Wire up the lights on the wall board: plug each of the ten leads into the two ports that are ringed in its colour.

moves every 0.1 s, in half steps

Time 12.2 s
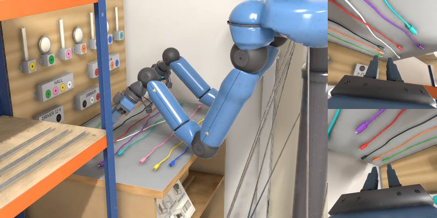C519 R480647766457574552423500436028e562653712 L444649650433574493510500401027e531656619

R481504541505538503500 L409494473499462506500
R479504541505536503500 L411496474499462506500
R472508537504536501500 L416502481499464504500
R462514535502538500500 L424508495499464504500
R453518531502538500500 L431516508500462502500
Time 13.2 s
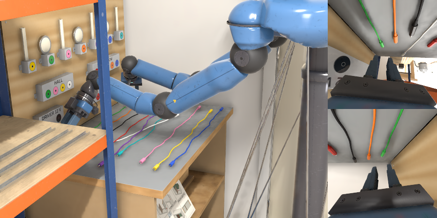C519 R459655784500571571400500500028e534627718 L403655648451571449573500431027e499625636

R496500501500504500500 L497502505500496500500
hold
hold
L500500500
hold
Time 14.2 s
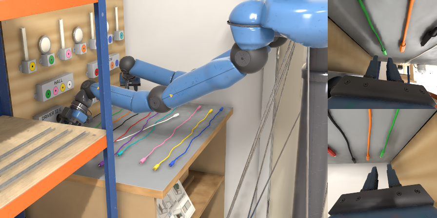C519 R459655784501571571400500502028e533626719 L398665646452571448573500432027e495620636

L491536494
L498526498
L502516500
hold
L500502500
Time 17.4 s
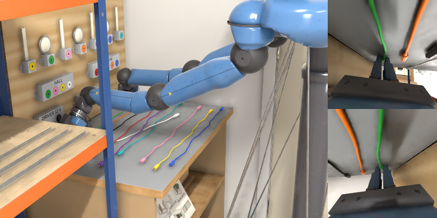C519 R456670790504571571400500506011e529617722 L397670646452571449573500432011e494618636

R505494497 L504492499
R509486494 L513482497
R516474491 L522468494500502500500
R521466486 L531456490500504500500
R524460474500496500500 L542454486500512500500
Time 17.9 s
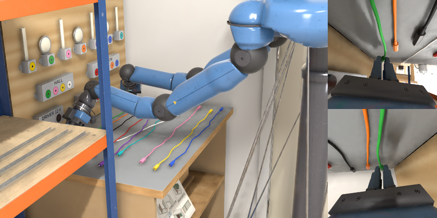C519 R460664787503571571400500505011e533625720 L403662644450571451571501430011e499627634

R522458462500490500500 L548456483498522500500
R519458447500486500500 L553458482498528502500
R515458434500482498500 L555458481498532502500
R513458425500478498500 L555458481498536500500
R512456423500476500500 L553458482500536500500
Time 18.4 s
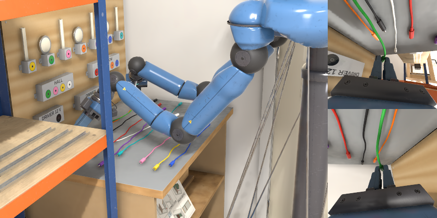C519 R465652769491571570401500487011e542638712 L418650640437571467547500412011e514646624

R510456422500476500500 L544456486500536502500
R510458422500476500500 L532452492498536502500
R508458422500476500500 L521450498497536504500
R505456424502476500500 L516450501499534504500
R497452426502476500500 L514446503499534504500
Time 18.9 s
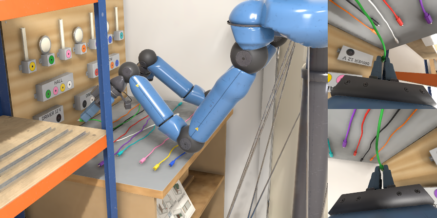C519 R467640748474570566407500464011e547644703 L425637638428568490514500401011e520651618

R490448431502478500500 L514446503499536504500
R483444433502478500500 L514446503499536506500
R479442434502476500500 L514448503501536506500
R477442434502476500500 L514448503501536504500
R475442434502476502500 L514448503501534504500
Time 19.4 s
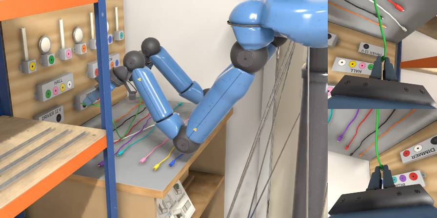C519 R462625729460569560417500444011e543641695 L429622639425565516479500402011e517650614

R474442436502476502500 L510452502502532502500
R476442436504476503500 L501460506500528502500
R477440434504476503500 L483476511500518500500
R477442434502476502500 L466492516498510498500
R476442436502476502500 L457502520499504496500
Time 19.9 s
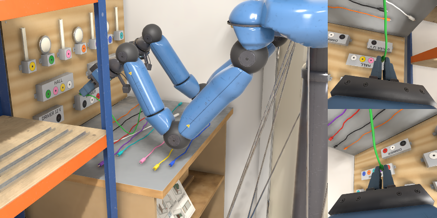C519 R455610712446567552430500428011e536633688 L426615642429565529461499408011e508645612

R476442436502476502500 L451508521499500496500
R479442434502476502500 L449508522499500496500
R479442434502476502500 L451508521499500496500
R477440434502476502500 L451508521499500496500
R478442436501476504500 L451508521497500495500
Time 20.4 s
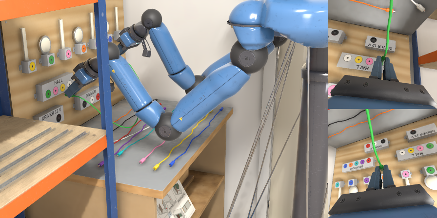C519 R448592692433564538451500413011e529623680 L411618648433569528461500408011e501638615

R481448443501478504500 L453508519
R485458454502482502500 L460506518498500498500
R490472469500488502500 L473504513
R495484483500494502500 L487500505
R497494493 L496500501
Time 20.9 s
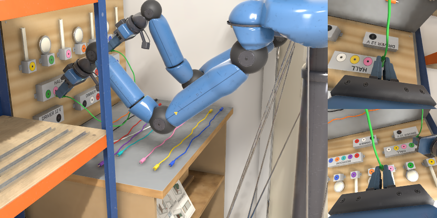C519 R445584683428563530462500408011e526616676 L403619652434570528461500408011e497633617

R500496498
L500498500
hold
L500500500500500498500
hold
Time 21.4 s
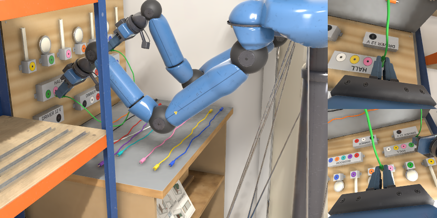C519 R445584683428563530462500408011e526616675 L403619652435571528461500408011e496632617

hold
hold
R502500502 L502498500
hold
hold
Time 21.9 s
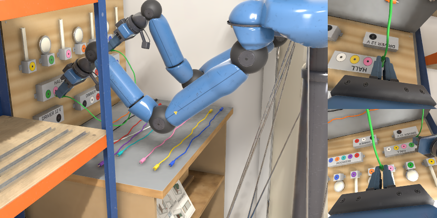C519 R445584683428563530462500408011e526616676 L403619652435571528461500408011e496632617

hold
hold
hold
hold
hold
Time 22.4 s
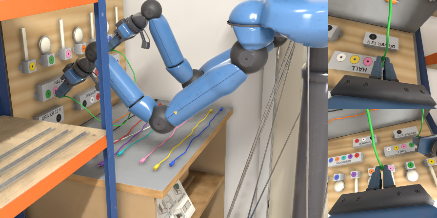C519 R445584683428563530462500408011e526616676 L403619652435571528461500408011e496632617

hold
hold
L491498504
L480496508
L478496510498498500500
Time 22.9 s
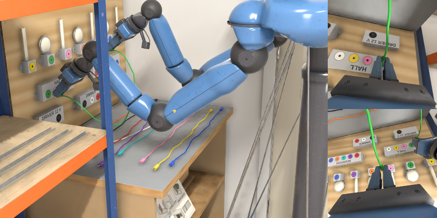C519 R445584683428563530462500408011e526616676 L400619653435571527461500408011e495631618

L480498508
L482498507
L482498507
L482500509
L480500508
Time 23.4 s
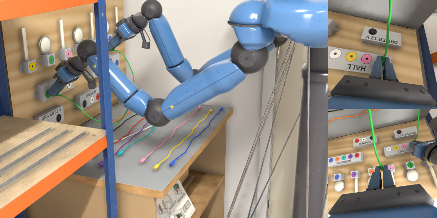C519 R446583683428562530462500408011e526616676 L395619655436572526462500408011e493627619

R498500500 L478500508
L478500508
L478500508
hold
hold
L494500501502500502500
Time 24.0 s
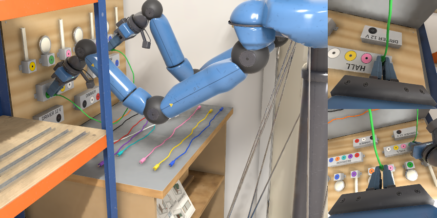C519 R446583683428562530462500408011e526616675 L394619655436573526462500408011e491625620

L500498498500498500513
hold
L500498500500500502500
hold
hold
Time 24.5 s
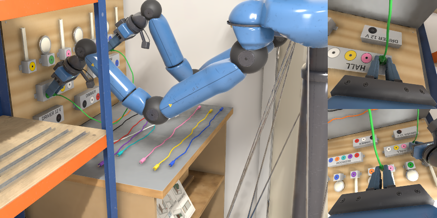C519 R445584683428563530462500408011e526616676 L394619655436573526462499407024e491625620

hold
L502498498
L511494496
R500498498 L522488492
R492498490494500501500 L540482486
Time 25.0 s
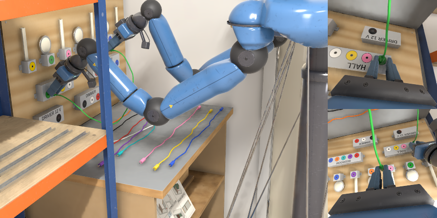C519 R445584683428563530462500408011e526616675 L396618654436572526462499407024e492626620

R480500478487500502500 L558480477
R465500462479498504500 L574482468
R451500447470498506500 L585488464
R445500440466500507500 L590490461502500502500
R442500435466498507500 L588492457503498505500
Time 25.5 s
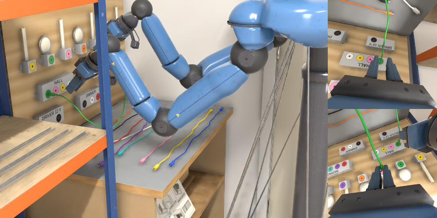C519 R434584672426565516462478410011e524610675 L417613646435571526462499408024e500636616

R442498435466496507500 L572500445503492505500
R441500437466496507500 L553506431501486504500
R442504452472498507500 L527512416501480504500
R445508470478498506500 L507516405501474504500
R449512492487498505500 L499516414502474502500
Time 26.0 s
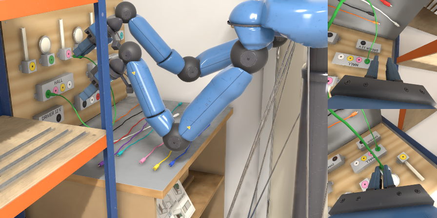C519 R418585658422563496466453419011e521603674 L429615625428567517476500403024e508646607

R453516509 L499514433500480500500
R458516518498500502500 L500508459500488500500
R464514517 L500502482500494502500
R475506511
R489504506
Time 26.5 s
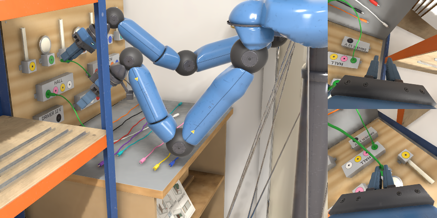C519 R407589661421561494466450420011e518598678 L429617615426566510487500401024e511648604

hold
hold
R500498500
hold
hold
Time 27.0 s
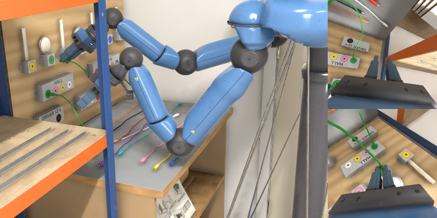C519 R407589661421561494467450420011e518597678 L429617615426567510487500401024e511648604

hold
hold
hold
hold
hold
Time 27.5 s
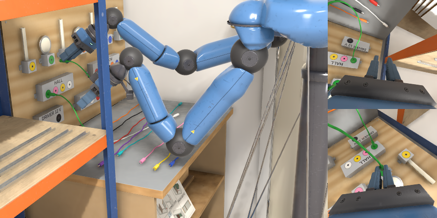C519 R407589661421561494467450420011e518597678 L429617615426567510487500401024e511648604

hold
hold
hold
hold
hold
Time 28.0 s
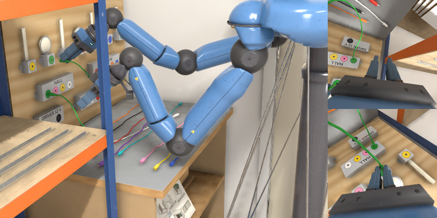C519 R407589661421561494467450420011e518597678 L429617615426567510487500401024e511648604

hold
hold
R500498502
R491498504
R482498509
R480498510
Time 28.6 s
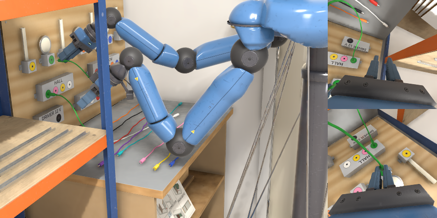C519 R405589662421561495467450420011e518595678 L429617615426566510487500401024e511648604

R480500510502500500500
R482498509
R484500507
R482498509
R480500510
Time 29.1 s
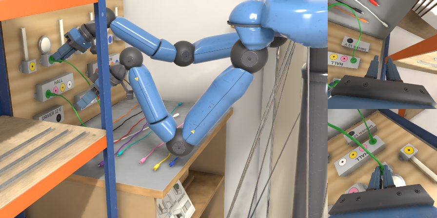C519 R400589664421561495467451420011e516589680 L429617615426566510487500401024e511648604

R482500511
R480502510
R480502510
hold
hold
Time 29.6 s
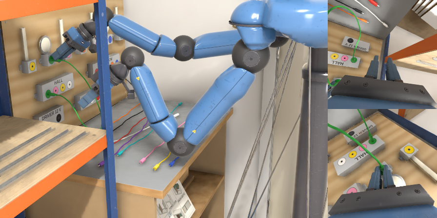C519 R398589664422563494466451420011e515585680 L430617615426566510487500401024e511648604

hold
R486502509
hold
R486502509
R482502511
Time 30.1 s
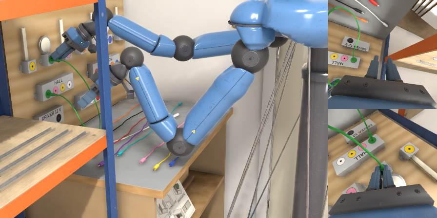C519 R398589665422562494467451420011e515585680 L429617615426566510487500401024e511648604

hold
R482502511 L496504501
hold
hold
hold
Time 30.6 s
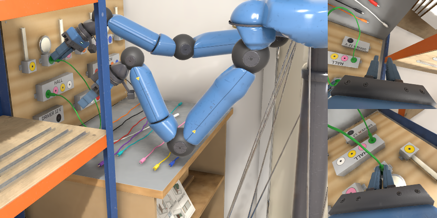C519 R398589665422563494466451420011e515584681 L430617615426566510487500401024e511648604

hold
hold
R491500506500500502500
R500500502500500500513
R502500500
hold
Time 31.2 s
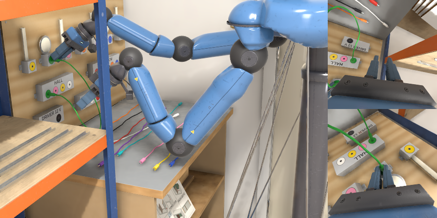C519 R398589665423563494466451420011e515585681 L428617615426567510487500401024e510648604

hold
hold
hold
R502498498 L500502500500498500476
R509494496 L503510507500494498500
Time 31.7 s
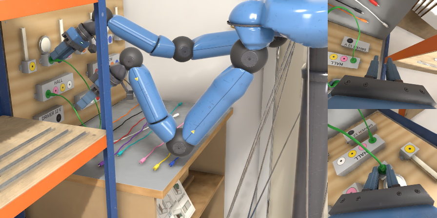C519 R398589665422563494466451420024e515585680 L429617615426566510487500401024e511648604

R520488490 L505522515500488498500
R540480484 L509540524498478498500
R558478477 L512554531498470498500
R575480472 L513560535500466498500
R583486472502502498500 L513560537500464498500
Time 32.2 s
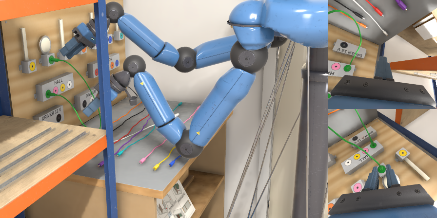C519 R411584660422562494467451420024e518596677 L431629622427568493510500401000e520653611

R581500494504506499500 L513562537500464498500
R572516519505510497500 L513564535500464498500
R561530551505514495500 L513562537500464498500
R553538572507518495500 L513562537500464498500
R548542583509520496500 L509562537500464498500
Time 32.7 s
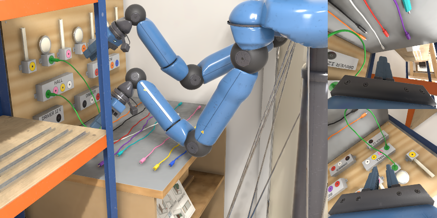C519 R430589667424564505457455421024e524613676 L434647632436570468544500410000e527654618

R548544583509522494500 L503558535502464498500
R548544583509522494500 L485544534502464498500
R548544583509522494500 L465530532502466498500
R548544585510522492500 L449520530502466498500
R548544585508522491500 L439512528500466500500
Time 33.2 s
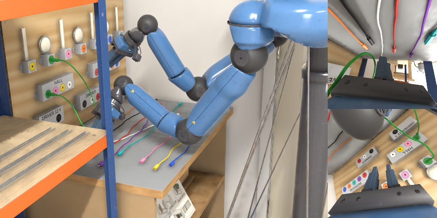C519 R443601690430567526440465428024e531626683 L428659642451571449572500430000e517646628

R545542581507520493500 L438508524500468500500
R544538574507518493500 L442508523502470500524
R544538574507520493500 L451506519502474500500
R547540579507520493500 L462504515502482500500
R549542579506520491500 L480502508502490500500
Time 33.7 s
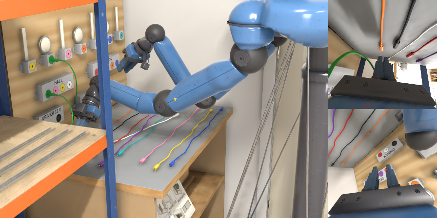C519 R456613712440568542426473439024e538636691 L413661647466570437588500452012e499623639

R549542581506522491500 L493500503
R549542581507522493500
R549542579506520491500 L500500500500500500500
R549542579506520491500
R549542581506522491500
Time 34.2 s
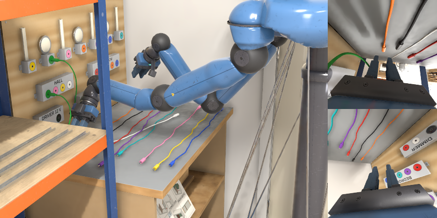C519 R469625735456570556413483454024e547644699 L413661648467571437589500454024e498620640

R547542581504520491500
R547542581504520491500
R549542581504520491500
R549542581504520491500
R549542581504522491500
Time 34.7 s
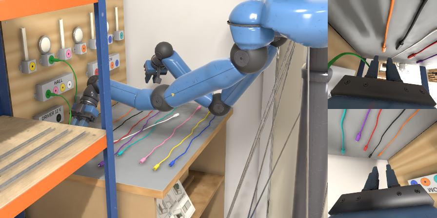C519 R483637757474571566405492471024e555650706 L413661648467571437589500454024e498621640

R547540579504522491500
R538540575504522493500
R525538568502522492500
R495530556501526494500
R465524544500532498500
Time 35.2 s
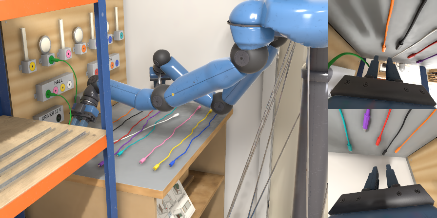C519 R490648777495571571400500493024e556649713 L413661648467571437589500454024e498621640

R442522533500534500500
R433520529500534500500
R436516524500532500500
R443514521500530502500
R454510515502524502500
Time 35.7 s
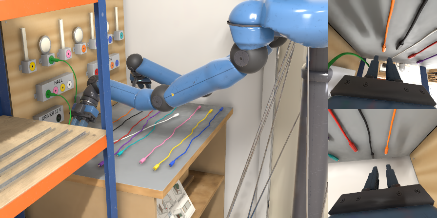C519 R475653785516571569403501522024e537630720 L412661648467571437589500454024e498621640

R470506508500514502500
R483502503500506502500
hold
hold
hold
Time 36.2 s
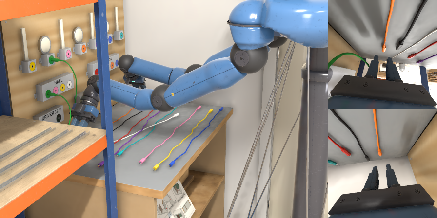C519 R470654787523570567405500532024e531622721 L413661648467571437589500454024e498621640

hold
hold
R503516507500502500500 L496514497
R506534511 L495530495
R505546515498504500500 L497536495
R505552515 L498534498500502500500
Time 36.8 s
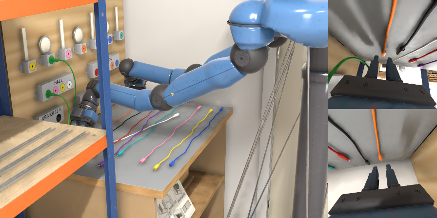C519 R471661789524571566406500534024e531621723 L412666647467570437589500454024e497620640

R504544511500502500500 L500524500
R501534504 L500512500
R500520500 L500504500
R502512498
R500506500
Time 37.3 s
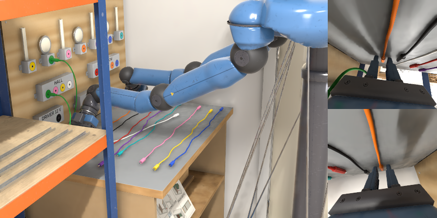C519 R471669791525571566406500535024e531619724 L412670647467570437588500453024e497620640

hold
hold
R500500500500500500476 L502500500500500500476
hold
hold
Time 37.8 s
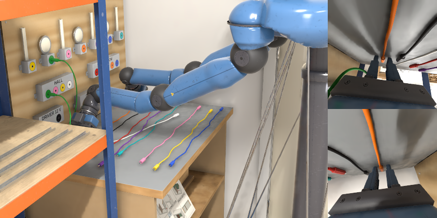C519 R471670791525571566406500535021e531619724 L412670647467571437588500453024e497620640

hold
hold
hold
hold
hold
R500488498 L500488500
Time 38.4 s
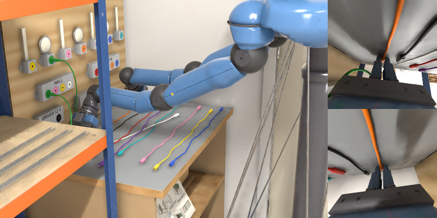C519 R471670791525571566406500535011e531619724 L412670647467571437588500453011e497620640

R503476496 L502476500
R505458495500498500500 L506460499
R512446492500496500500 L515448499500504500500
R527446485500490500500 L528446493500508500500
R541452480500486498500 L540450486500512500500
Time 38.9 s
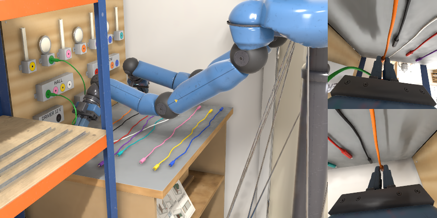C519 R475658788521571567404500529011e535627722 L416658646464571440586500449011e501627638

R554460474500482498500 L553460480500516500500
R564468468500476500500 L564468476498520500500
R568474465502474500500 L570472477498522500500
R560472463502470498500 L568472487498522500500
R544470462502466498500 L559468502498524502500
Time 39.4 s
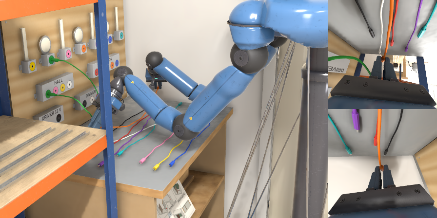C519 R490650780505571571400500507011e553647714 L432650642453571447575500434011e517644630

R517468467502464498500 L537464520498524502500
R493466472502464498500 L520460533496524501500
R483464474504464501500 L510456539495524503500
R481464472504464501500 L508456540497522504500
R483460472502462500500 L510456543499522504500
